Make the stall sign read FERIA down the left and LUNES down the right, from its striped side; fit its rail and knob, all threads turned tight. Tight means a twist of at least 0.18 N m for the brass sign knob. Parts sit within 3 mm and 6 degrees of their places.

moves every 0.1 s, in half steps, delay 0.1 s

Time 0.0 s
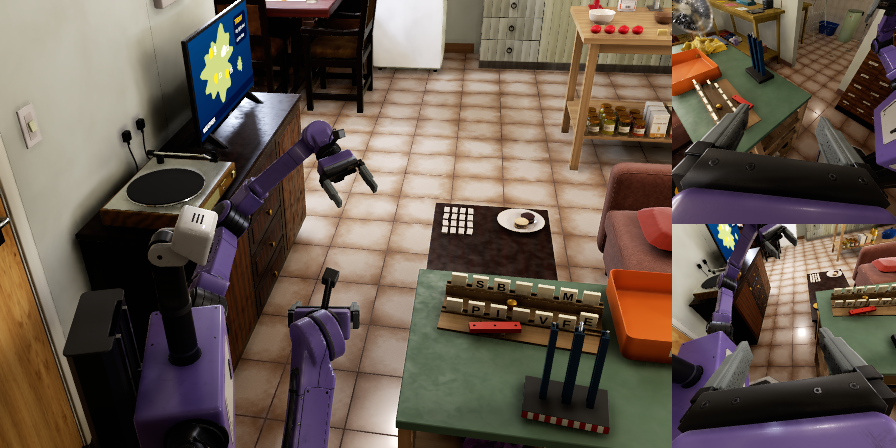C531 R494697496505544590600501494094e474739398 L514705618547543423412513454094e425734643

hold
R500498500 L500498500
R500492500e500492500 L500492500e500492500
R500484500e500482500 L500482500e500482500
R500474500e500472500 L500472500e500472500
R500464500e500464500 L498464499e500466500
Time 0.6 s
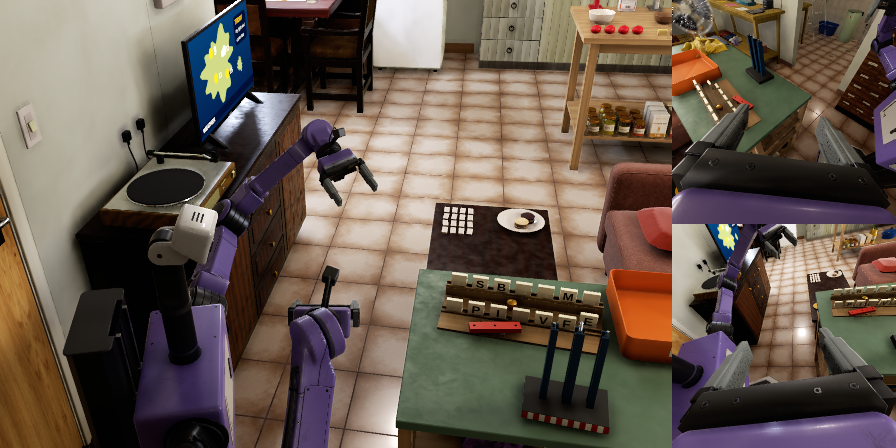C531 R494695496505544590600501494094e474736398 L514703618546543423412513454094e425731643

R500456500e500458500 L500458500e500458500
R500448500e501450502 L500450500e501450498
R498444499e503448503 L500444500e503446497
R498444499e501448502 L498444499e503448497
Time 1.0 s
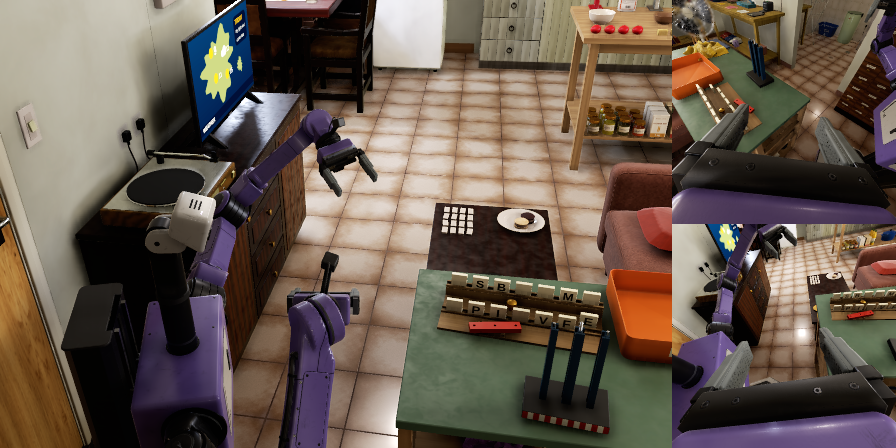C531 R494688496505544590600501494094e474730398 L514696618546543423412513454094e425725643

R498450499e501452502 L500448500e502452499
R500454500e500454500 L500454500e500454500
R500454500e500454500 L500454500e500454500
R500454500e500454500 L500456500e500456500
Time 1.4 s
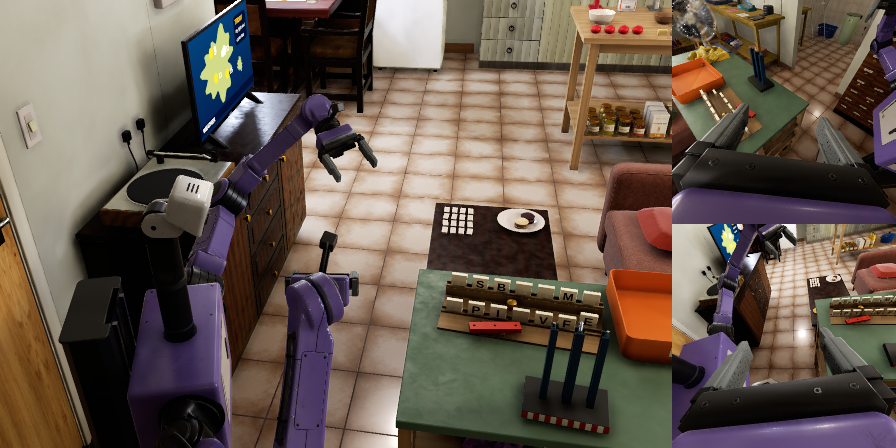C531 R494677496505544590600501494094e474719399 L514685618546543423412513454094e426713642

R500456500e500456500 L500456500e500456500
R500456500e500456500 L500456500e499456502
R500454500e501454498 L500454500e499452502
R500450500e500450500 L500450500e500450500
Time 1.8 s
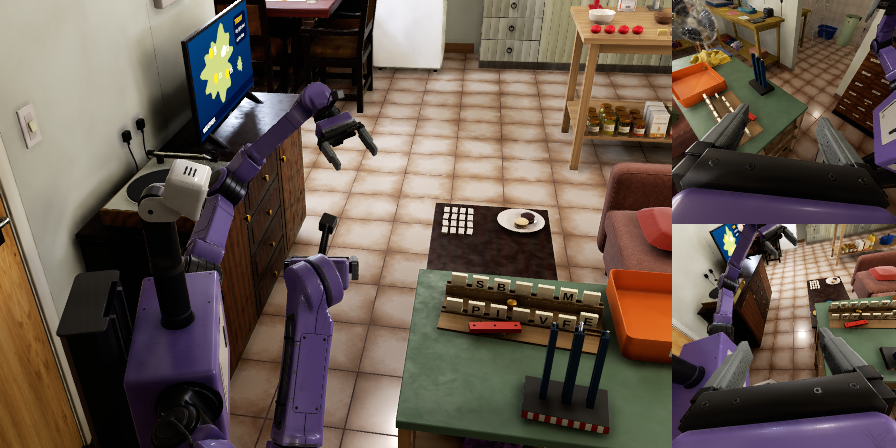C531 R494669496505544590600501494094e475710399 L514677618546543423412513454094e426705642

R500450500e500450500 L500450500e500450500
R500448500e500450500 L500448500e500450500
R500448500e500448500 L500448500e500448500
R500450500e498450499 L500450500e500450500
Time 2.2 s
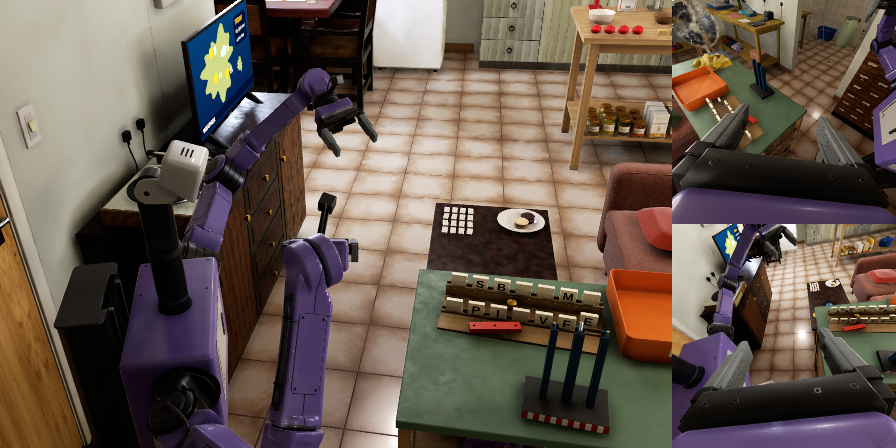C531 R494659496505544590600501494094e475701399 L514667618547543423412513454094e426695642

R500452500e498452499 L498452499e500452500
R501454498e500456500 L500454500e500454500
R500454500e500456500 L500454500e500454500
R500456500e500456500 L500456500e500456500
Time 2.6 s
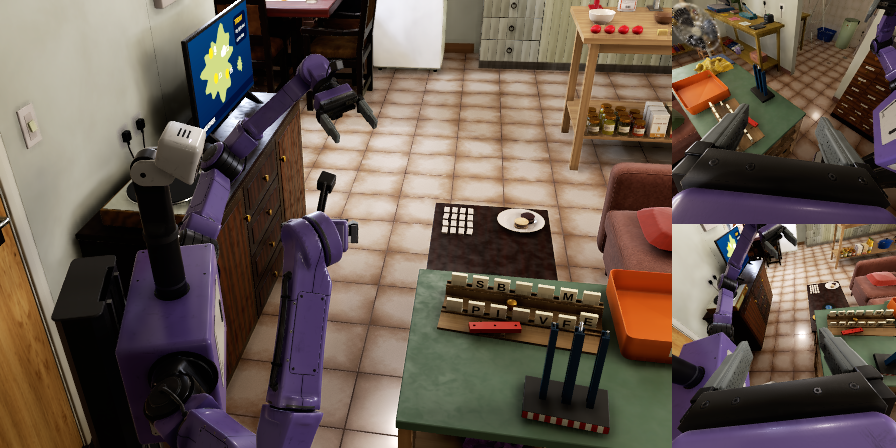C531 R494652496505544590600501494094e474694399 L514660618546543423412513454094e426689642

R500458500e500456500 L500456500e500456500
R498456499e499456498 L500456500e499456502
R498452499e500452500 L500452500e500452500
R500452500e500452500 L500454500e499454502
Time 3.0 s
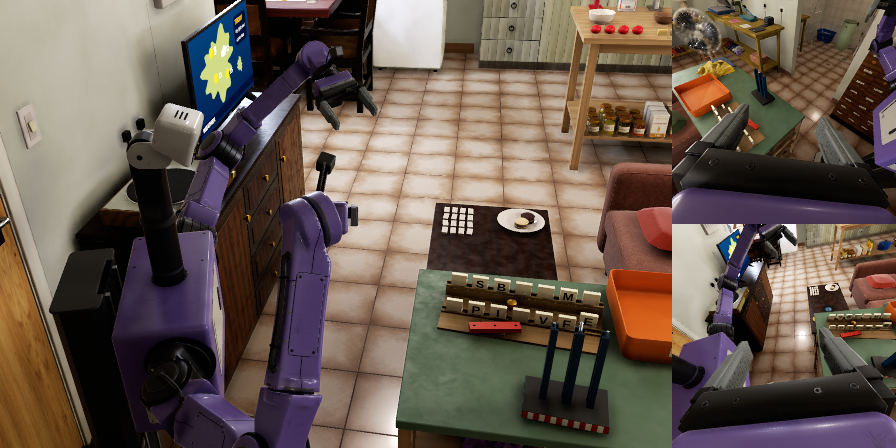C531 R494642496505544590600501494094e474684398 L514650618546543423412513454094e426678642

R500452500e500452500 L498450499e500452500
R500454500e500452500 L500452500e500452500
R500452500e500452500 L501452498e500452500
R500450500e500452500 L501452498e500452500
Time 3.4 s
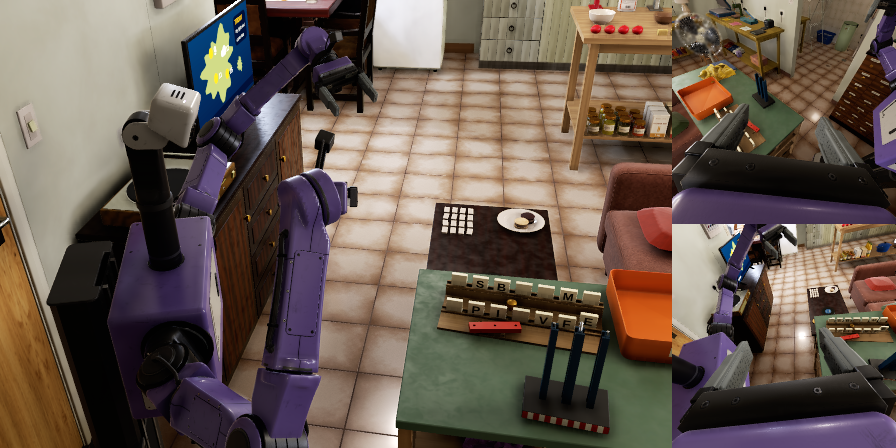C531 R494634496505544590600501494094e474675398 L514641618546543423412513454094e426669642

R500450500e500452500 L500452500e500452500
R500452500e500452500 L500452500e500452500
R500456500e499454498 L500454500e498454501
R500460500e497456495 L498458499e495456503
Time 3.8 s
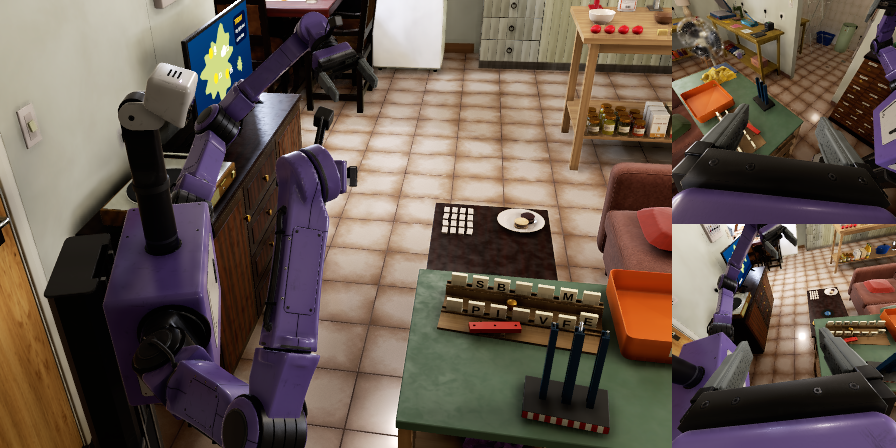C531 R494626496505544590600501494094e474668399 L514634618546543423412513454094e426663642

R501468498e495462494 L498466499e494464505
R498476499e497472497 L500476500e497474503
R500484500 L500486500e502482501
hold
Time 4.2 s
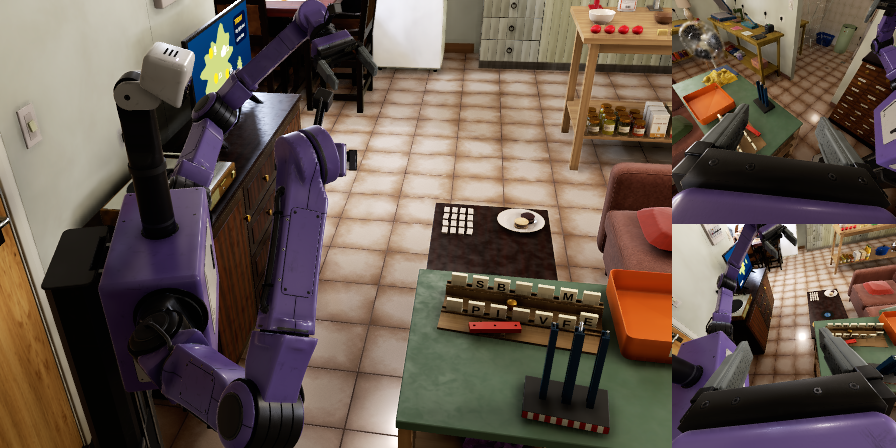C531 R494619496505544590600501494094e474661398 L514627618547543423412513454094e425655643

hold
hold
hold
hold
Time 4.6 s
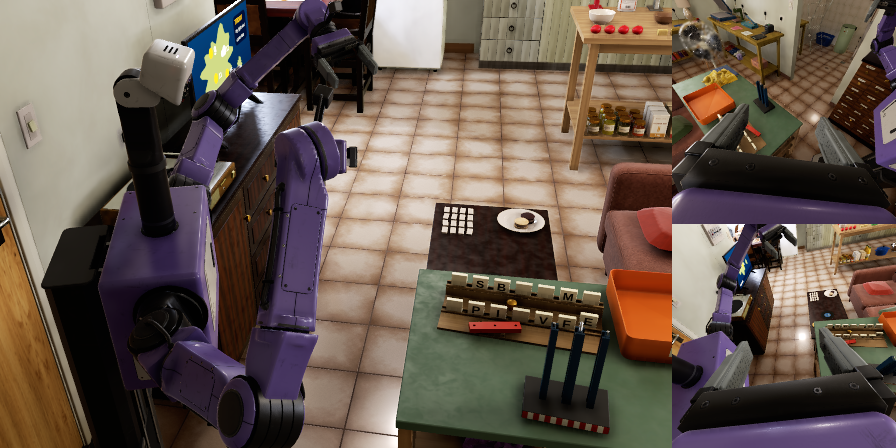C531 R494619496505544590600501494094e474660398 L514626618546543423412513454094e425655643

B501500501
B503500506
B505500514
R502500501 B509500524
B512500532
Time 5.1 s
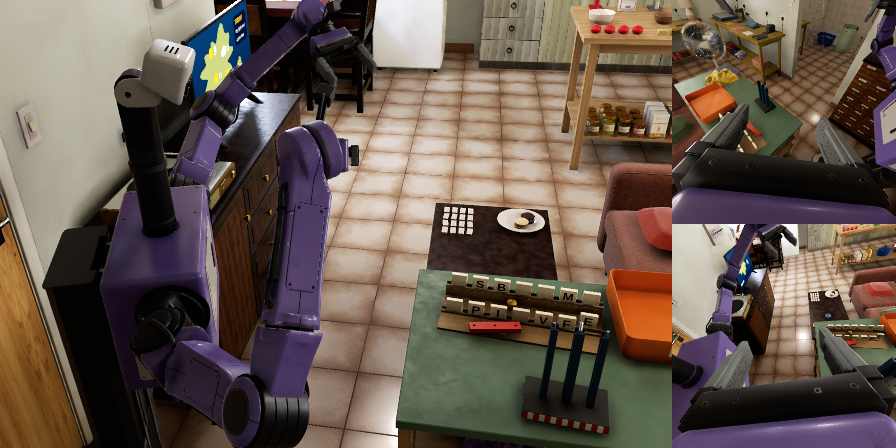C531 R496618498503544590600501496094e480660401 L512626621548544424413513452094e422655644

L501500504 B516501539
B518501546
R501500502 B521501552
L499500502 B523501558
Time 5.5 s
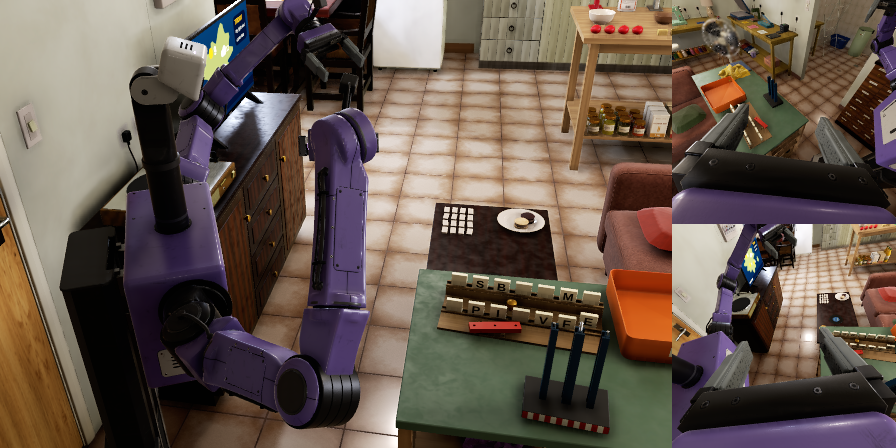C531 R503619511492544590600501508094e501660413 L505626634557543430420513442094e412655646

B526502564
B528502570
R501500504 L499502504 B530502574
B531502577
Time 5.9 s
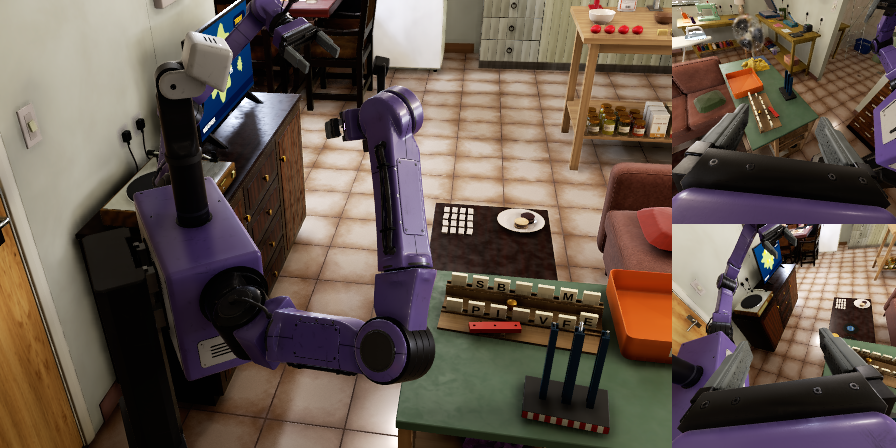C531 R513619532475544586596501527094e530660437 L490626654570543443432513427094e396655647

B532502581
B533503583
B534503585
B535503585
